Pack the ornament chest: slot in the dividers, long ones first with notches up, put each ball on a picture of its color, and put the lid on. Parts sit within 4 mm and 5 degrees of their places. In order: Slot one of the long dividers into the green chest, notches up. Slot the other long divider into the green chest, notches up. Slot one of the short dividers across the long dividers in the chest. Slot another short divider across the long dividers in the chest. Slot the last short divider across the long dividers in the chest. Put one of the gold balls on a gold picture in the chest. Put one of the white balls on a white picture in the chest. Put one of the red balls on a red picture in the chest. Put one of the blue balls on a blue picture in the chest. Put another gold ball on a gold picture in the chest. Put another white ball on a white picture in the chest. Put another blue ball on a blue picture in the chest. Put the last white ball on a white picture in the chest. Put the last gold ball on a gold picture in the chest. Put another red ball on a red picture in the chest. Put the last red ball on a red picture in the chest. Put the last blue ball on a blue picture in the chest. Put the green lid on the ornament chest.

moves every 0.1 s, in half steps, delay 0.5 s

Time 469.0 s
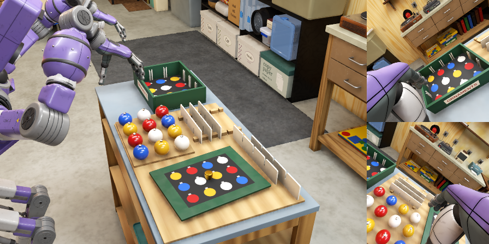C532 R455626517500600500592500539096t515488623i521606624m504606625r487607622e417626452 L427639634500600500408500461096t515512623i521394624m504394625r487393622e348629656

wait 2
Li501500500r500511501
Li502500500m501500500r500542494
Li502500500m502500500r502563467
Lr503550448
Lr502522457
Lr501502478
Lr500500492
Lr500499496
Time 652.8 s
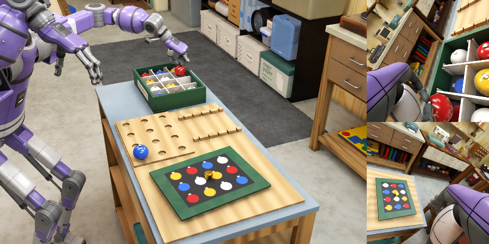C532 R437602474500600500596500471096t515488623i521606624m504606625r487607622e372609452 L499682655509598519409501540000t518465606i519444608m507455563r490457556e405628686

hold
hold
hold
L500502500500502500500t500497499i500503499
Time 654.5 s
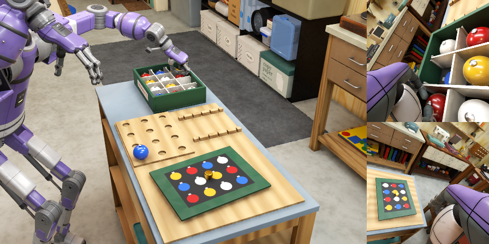C532 R436602474500600500596500471096t515488623i521606624m504606625r487607622e372609452 L499689655509598520410500543005t518468606i518438608m507457571r490458562e406629686

L475484397500500500500
L476496392
L476500392
L474502391500500500500
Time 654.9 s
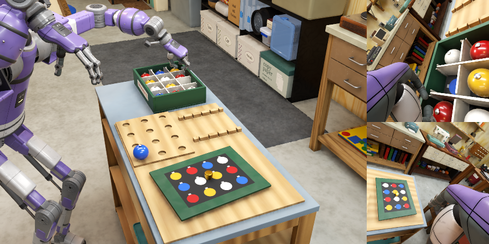C532 R436602475500600500596500471096t515488623i521606624m504606625r487607622e372609452 L498678649510598520410500543005t518468606i518438608m507456574r490460566e406628686

L474500391e552516463
L475500390499500497500e558514453
L476500392e560516445
L475502390e565516438
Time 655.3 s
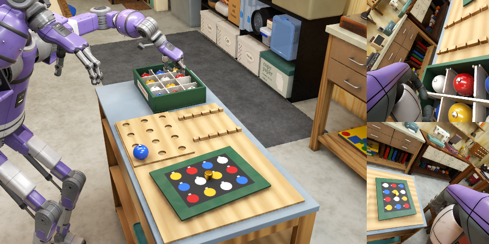C532 R436602474500600500596500471096t515488623i521606624m504606625r487607622e372609452 L492676627510598520410500543006t518468606i518438608m507456574r490460566e413631682

L475500390500498500500
L475498390
L473498389501500498500
L476500392
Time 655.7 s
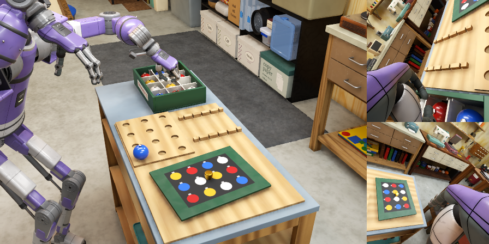C532 R436602474500600500596500471096t515488623i521606624m504606625r487607622e372609452 L487676604511597520409502542006t518468606i518438608m507456574r490460566e425634672

L476500392e547508402
L474500394e539506400
L474500391e532504396
L473502389501500498500e526504390
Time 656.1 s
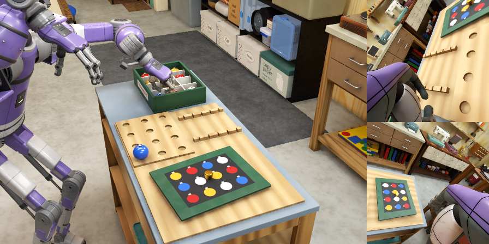C532 R436602474500600500596500471096t515488623i521606624m504606625r487607622e372609452 L481675581511597520409502542006t518468606i518438608m507456574r490460566e439638655

L475500390499498497500e518502387
L474500391e509500391
L474500391
L474500394501500498500
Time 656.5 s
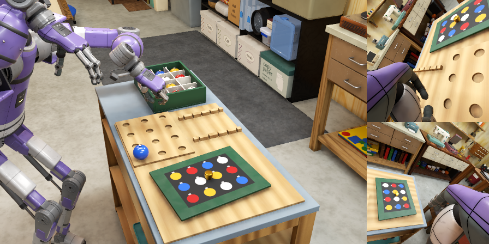C532 R436602474500600500596500471096t515488623i521606624m504606625r487607622e372609452 L476675558512597520409502542006t518468606i518438608m507456574r490460566e447640634

L477500398
L479504411
L483508427e483492431
L488516449e485498454
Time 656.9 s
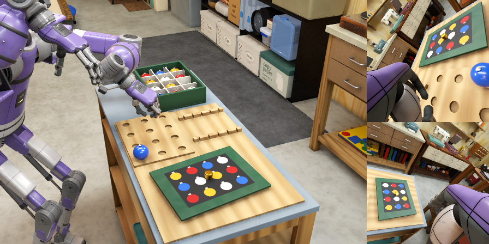C532 R436602474500600500596500471096t515488623i521606624m504606625r487607622e372609452 L471676535512597521409503541006t518468606i518438608m507456574r490460566e449640610

L493518468
L497516486498500499500
hold
hold
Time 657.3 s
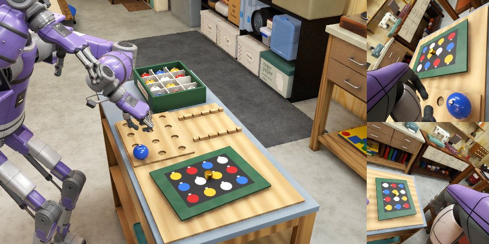C532 R436602474500600500596500471096t515488623i521606624m504606625r487607622e372609452 L466677516513597522409503541006t518468606i518438608m507456574r490460566e446639591

hold
hold
L502514504
L505528508
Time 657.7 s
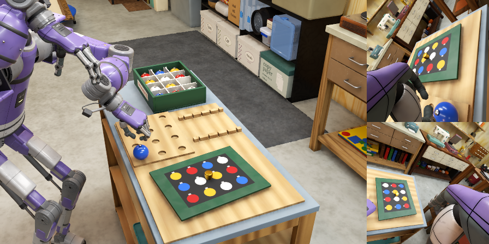C532 R436602474500600500596500471096t515488623i521606624m504606625r487607622e372609452 L465679512513597521409504540006t518468606i518438608m507456574r490460566e444640587

L506536510
L506536510
L505532508501500498500
L501524505
L501514503
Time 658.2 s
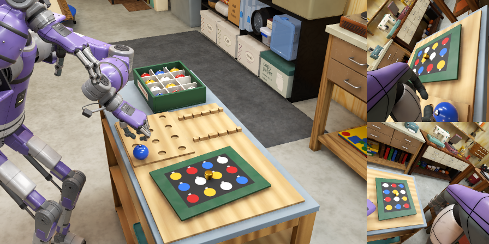C532 R436602474500600500596500471096t515488623i521606624m504606625r487607622e372609452 L466682512513597521409504541006t518468606i518438608m507456574r490460566e444642588

hold
hold
Lt500496500i501506499
hold
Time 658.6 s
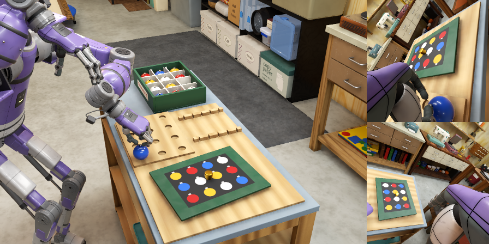C532 R436602474500600500596500471096t515488623i521606624m504606625r487607622e372609452 L466688514514597521409504541006t518468606i518438608m507456574r490460566e444645590

Li501505500
L502502501t500503500i500505500
Lt500501499i500501499
Lt500497498i500502498m500500497r500499498
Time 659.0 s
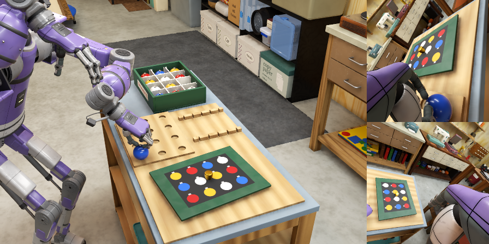C532 R436602474500600500596500471096t515488623i521606624m504606625r487607622e372609452 L466689514514597521409504541005t517467606i518438608m507456574r490460566e444646590

L499498502r500500497
L500488500m500500497r500500497
L500472500t501496499i501504499m500500497r500500497
L500454500m500500497r500500497
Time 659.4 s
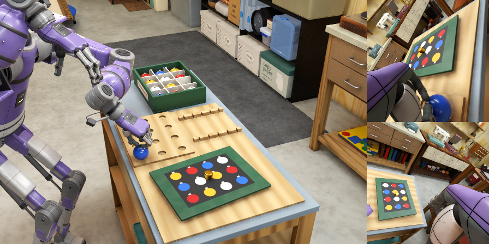C532 R436602474500600500596500471096t515488623i521606624m504606625r487607622e372609452 L467689514514597521409504541001t517467606i519444608m507456574r490460566e444646590

L501434505t501495498i501505498m500500497r500500497e510462503
L504418516i501505498m500500497r500499497e513452513
L515424541m500500497r500499497e518458536
L523450574m500500497
